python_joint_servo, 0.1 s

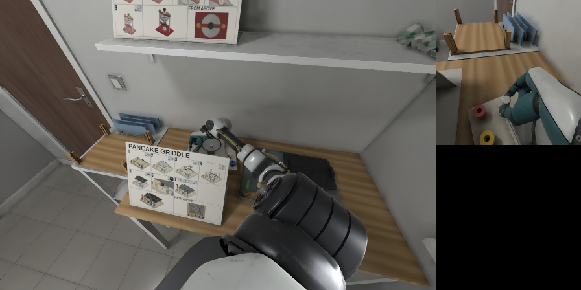R joints 16 41 80 71 -61 0, 515 -398 937, 3 52 -85, 100 -4 1, 5, tips 16 33 124, 16 60 125, 7 45 63, -10 43 56, -22 42 51. Torso joints 452. Base. Head -49 46. Camera 44 -66 1556, 46 -52 -72, -75 -66 0
arm.servo_j([0.274, 0.710, 1.392, 1.237, -1.073, 0.007])
arm.gripper.move(0.005)
arm.move_thumb(0.016, 0.033, 0.124)
arm.move_index(0.016, 0.060, 0.125)
arm.move_middle(0.007, 0.045, 0.063)
arm.move_ring(-0.010, 0.043, 0.056)
arm.move_little(-0.022, 0.042, 0.051)
torso.move(0.452)
base.move(0.000, 0.000, 0.000)
head.move(-0.850, 0.800)

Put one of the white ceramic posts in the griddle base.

arm.servo_j([0.276, 0.702, 1.376, 1.236, -1.067, -0.009])
arm.gripper.move(0.000)
arm.move_thumb(0.017, 0.045, 0.121)
arm.move_index(0.018, 0.049, 0.121)
arm.move_ring(-0.011, 0.043, 0.056)
arm.move_little(-0.021, 0.041, 0.051)
